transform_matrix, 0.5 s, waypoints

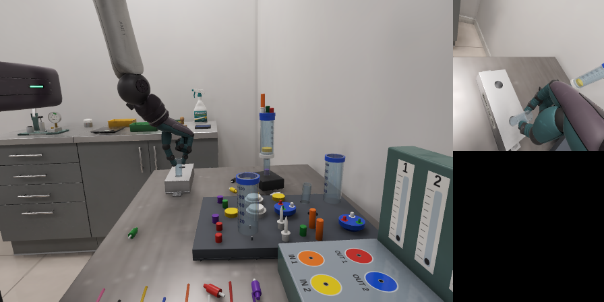R 314 364 87, 2 -1 -100, 64 77 0, 6, tips 16 32 124, 16 60 125, 6 45 63, -10 43 56, -22 41 51. Base. Camera 594 -337 290, -19 95 -23, 98 19 -3
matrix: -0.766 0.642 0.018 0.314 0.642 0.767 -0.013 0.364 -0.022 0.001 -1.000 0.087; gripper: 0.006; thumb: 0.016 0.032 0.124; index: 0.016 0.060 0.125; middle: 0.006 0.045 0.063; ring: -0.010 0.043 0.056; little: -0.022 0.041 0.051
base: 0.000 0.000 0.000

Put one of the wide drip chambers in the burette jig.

matrix: -0.766 0.643 0.017 0.310 0.643 0.766 -0.014 0.365 -0.023 0.000 -1.000 0.083; gripper: 0.000; thumb: 0.018 0.046 0.119; index: 0.018 0.046 0.120; little: -0.021 0.041 0.051
